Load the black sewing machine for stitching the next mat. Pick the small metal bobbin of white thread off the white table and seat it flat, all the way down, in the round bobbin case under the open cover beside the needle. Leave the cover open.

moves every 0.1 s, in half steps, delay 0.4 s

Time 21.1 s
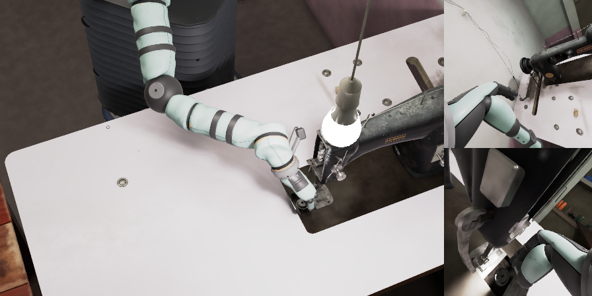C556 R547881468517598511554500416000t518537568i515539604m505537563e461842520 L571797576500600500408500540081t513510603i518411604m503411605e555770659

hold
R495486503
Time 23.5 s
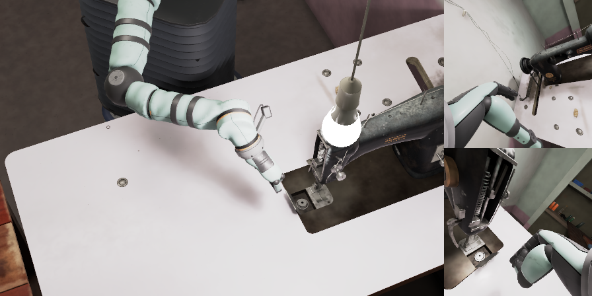C556 R526858467517598511554500416000t518537568i515539604m505537563e440829516 L571797576500600500408500540081t513510603i518411604m503411605e556770659

hold
hold
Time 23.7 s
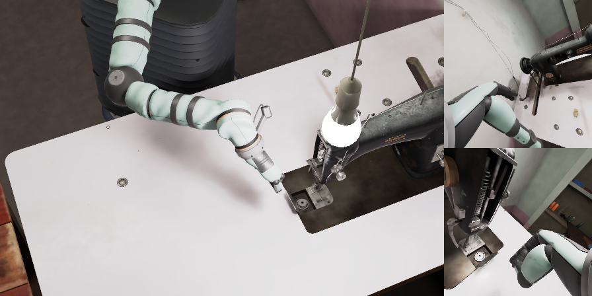C556 R526858467517598511554500416000t518537568i515539604m505537563e440830516 L571797576500600500408500540081t513510603i518411604m503411605e556770659

done
